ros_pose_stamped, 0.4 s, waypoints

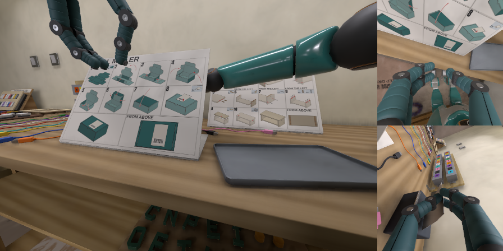R 770 68 155, 65 75 -14, 26 -5 97, 0, tips 0 -5 145, 12 7 146, -12 7 146. L 418 116 198, 17 -15 -97, -8 -99 14, 21, tips 0 20 145, 12 -19 147, -12 -19 146. Base. Head -3 13. Camera 188 -4 136, 97 -5 -23, -5 -100 0
right_pose: {position: {x: 0.7701, y: 0.0684, z: 0.1546}, orientation: {x: 0.343, y: 0.671, z: 0.638, w: 0.159}}
right_gripper: {position: 0.0000}
right_thumb: {thumb_x: 0.0000, thumb_y: -0.0046, thumb_z: 0.1451}
right_index: {index_x: 0.0115, index_y: 0.0071, index_z: 0.1464}
right_middle: {middle_x: -0.0115, middle_y: 0.0073, middle_z: 0.1459}
left_pose: {position: {x: 0.4179, y: 0.1156, z: 0.1983}, orientation: {x: 0.993, y: -0.032, z: 0.090, w: 0.072}}
left_gripper: {position: 0.0214}
left_thumb: {thumb_x: 0.0000, thumb_y: 0.0199, thumb_z: 0.1454}
left_index: {index_x: 0.0115, index_y: -0.0186, index_z: 0.1468}
left_middle: {middle_x: -0.0115, middle_y: -0.0186, middle_z: 0.1465}
base: {forward: 0.0000, left: 0.0000, turn_left: 0.000}
head: {pan: -0.047, tilt: 0.229}

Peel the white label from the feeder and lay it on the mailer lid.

right_pose: {position: {x: 0.7524, y: 0.0388, z: 0.1804}, orientation: {x: 0.289, y: 0.689, z: 0.651, w: 0.138}}
right_thumb: {thumb_x: 0.0000, thumb_y: -0.0019, thumb_z: 0.1439}
right_index: {index_x: 0.0115, index_y: 0.0050, index_z: 0.1452}
right_middle: {middle_x: -0.0115, middle_y: 0.0062, middle_z: 0.1454}
left_pose: {position: {x: 0.4178, y: 0.1155, z: 0.1984}, orientation: {x: 0.993, y: -0.032, z: 0.090, w: 0.071}}
left_gripper: {position: 0.0218}
left_thumb: {thumb_x: 0.0000, thumb_y: 0.0192, thumb_z: 0.1452}
left_index: {index_x: 0.0115, index_y: -0.0191, index_z: 0.1469}
left_middle: {middle_x: -0.0115, middle_y: -0.0190, middle_z: 0.1466}
